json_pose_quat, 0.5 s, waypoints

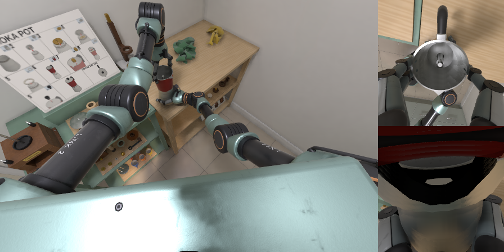R 679 79 804, 50 83 -25, 86 -52 0, 77, tips 0 -50 145, 12 45 148, -12 44 146. L 664 51 968, 2 3 -100, 73 -69 0, 93, tips 0 55 146, 12 -55 147, -12 -55 147. Base. Camera 119 -8 1429, 46 -6 -88, -13 -99 0
{"right": {"position": [0.679, 0.079, 0.804], "rotation": [0.301, -0.686, -0.389, -0.536], "gripper": 0.077, "thumb": [0.000, -0.050, 0.145], "index": [0.012, 0.045, 0.148], "middle": [-0.012, 0.044, 0.146]}, "left": {"position": [0.664, 0.051, 0.968], "rotation": [0.008, -0.919, -0.395, -0.015], "gripper": 0.093, "thumb": [0.000, 0.055, 0.146], "index": [0.012, -0.055, 0.147], "middle": [-0.012, -0.055, 0.147]}, "base": [0.000, 0.000, 0.000]}

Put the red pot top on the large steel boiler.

{"right": {"rotation": [0.302, -0.688, -0.390, -0.533], "gripper": 0.063, "thumb": [0.000, -0.023, 0.143], "index": [0.012, 0.038, 0.148], "middle": [-0.012, 0.014, 0.141]}, "left": {"position": [0.662, 0.051, 0.966], "rotation": [-0.001, -0.991, 0.136, -0.016], "gripper": 0.078, "thumb": [0.000, 0.023, 0.143], "index": [0.012, -0.028, 0.146], "middle": [-0.012, -0.030, 0.146]}}
